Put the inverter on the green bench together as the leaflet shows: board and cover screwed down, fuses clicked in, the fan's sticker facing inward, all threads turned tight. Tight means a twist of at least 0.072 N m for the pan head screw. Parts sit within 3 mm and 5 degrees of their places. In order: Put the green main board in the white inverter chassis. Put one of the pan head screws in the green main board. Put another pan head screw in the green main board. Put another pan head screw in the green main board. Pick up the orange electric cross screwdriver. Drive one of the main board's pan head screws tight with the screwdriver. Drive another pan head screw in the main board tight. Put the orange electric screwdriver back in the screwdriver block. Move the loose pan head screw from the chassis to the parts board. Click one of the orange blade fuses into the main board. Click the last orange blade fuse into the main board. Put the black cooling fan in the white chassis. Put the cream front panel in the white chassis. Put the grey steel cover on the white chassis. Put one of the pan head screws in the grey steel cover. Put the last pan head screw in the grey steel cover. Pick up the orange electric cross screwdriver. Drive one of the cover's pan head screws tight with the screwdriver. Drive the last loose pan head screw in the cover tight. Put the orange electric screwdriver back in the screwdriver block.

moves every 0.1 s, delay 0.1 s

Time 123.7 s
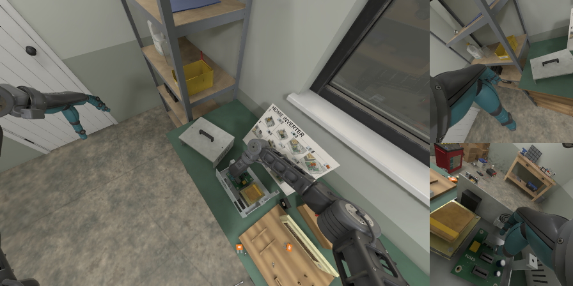C559 R529683310504600501415504448017t515524624i515569625m507544574r490541566e587610252 L401590326500600501480501402096t515512623i521394624m504394625r487393622e360597240 E511559

hold
hold
R500478501
R500457501
R501447502e517479502
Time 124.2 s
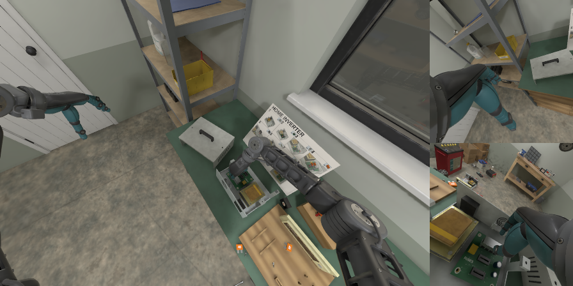C559 R528676310504600501415503448017t515524624i515569625m507544574r490541566e589609252 L401590326500600500480500402096t515512623i521394624m504394625r487393622e360597240 E511559

R501451500e514480503
R500469499e508487502
hold
R499500500
hold
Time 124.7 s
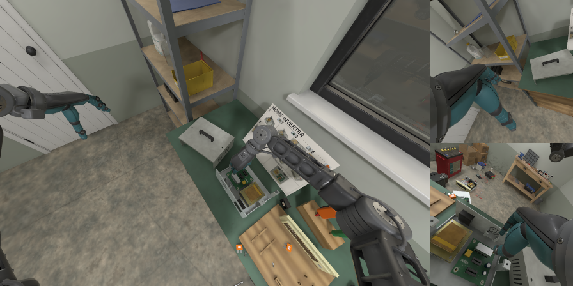C559 R529660310504600501415504448017t515524624i515569625m507544574r490541566e595601253 L401590326500600500480501402096t515512623i521394624m504394625r487393622e360597240 E511559

hold
B498502494
B494506484
B489511471
B484515460
